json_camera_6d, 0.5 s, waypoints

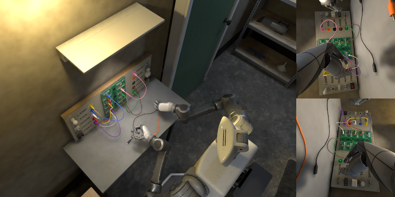R 66 34 1640, -36 -37 86, -93 8 -36, 9, tips 16 32 135, 17 69 135, 7 47 80, -11 43 71. L -100 236 1485, -87 23 43, 4 91 -41, 9, tips 16 -33 134, 16 -69 135, 7 -47 80, -11 -44 71. Base. Camera 1492, 6 -55 -83
{"right": {"position": [0.066, 0.034, 1.640], "rotation": [-0.068, 0.927, 0.370, -0.929, 0.076, -0.361], "gripper": 0.009, "thumb": [0.016, 0.032, 0.135], "index": [0.017, 0.069, 0.135], "middle": [0.007, 0.047, 0.080], "ring": [-0.011, 0.043, 0.071]}, "left": {"position": [-0.100, 0.236, 1.485], "rotation": [0.492, 0.340, 0.802, 0.039, 0.911, -0.411], "gripper": 0.009, "thumb": [0.016, -0.033, 0.134], "index": [0.016, -0.069, 0.135], "middle": [0.007, -0.047, 0.080], "ring": [-0.011, -0.044, 0.071]}, "base": [0.000, 0.000, 0.000]}

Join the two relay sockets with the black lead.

{"right": {"position": [0.065, 0.031, 1.662], "rotation": [-0.083, 0.899, 0.430, -0.996, -0.081, -0.022], "gripper": 0.009, "thumb": [0.016, 0.032, 0.135], "index": [0.016, 0.069, 0.135], "middle": [0.007, 0.047, 0.080], "ring": [-0.011, 0.043, 0.071]}, "left": {"position": [-0.120, 0.245, 1.503], "rotation": [0.381, 0.271, 0.884, 0.520, 0.728, -0.447], "gripper": 0.008, "thumb": [0.016, -0.033, 0.134], "index": [0.016, -0.069, 0.135], "middle": [0.007, -0.047, 0.080], "ring": [-0.011, -0.044, 0.071]}, "base": [0.000, 0.000, 0.000]}
